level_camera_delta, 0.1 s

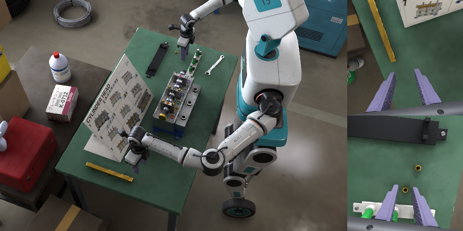R 131 1690 1541, 1 100 1, 39 -1 92, 32. L -81 1596 803, 1 100 0, 50 -1 87, 45. Base. Camera 2517, 3 83 56, 100 -4 0

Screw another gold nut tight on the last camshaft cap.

R501506500499505501500 L500500500500500500500 B500500500
